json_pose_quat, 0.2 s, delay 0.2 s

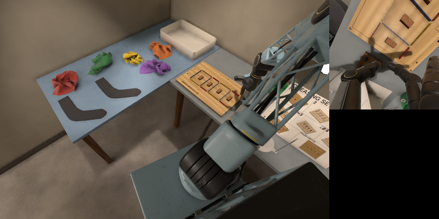R 382 -560 114, 4 -3 -100, 76 -65 5, 16, tips 0 -22 175, 30 120 161, 0 17 177, -30 120 161. Base. Head -25 56. Camera 4 173 921, 50 -23 -83, -42 -91 0
{"arm": {"position": [0.382, -0.560, 0.114], "rotation": [0.020, 0.908, 0.418, 0.013], "gripper": 0.016, "thumb": [0.000, -0.022, 0.175], "index": [0.030, 0.120, 0.161], "middle": [0.000, 0.017, 0.177], "ring": [-0.030, 0.120, 0.161]}, "base": [0.000, 0.000, 0.000], "head": [-0.437, 0.983]}

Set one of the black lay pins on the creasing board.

{"arm": {"position": [0.333, -0.577, 0.082], "rotation": [0.016, 0.867, 0.498, 0.010], "gripper": 0.022, "thumb": [0.000, -0.024, 0.176], "index": [0.030, 0.125, 0.157], "middle": [0.000, 0.022, 0.178], "ring": [-0.030, 0.125, 0.156]}}
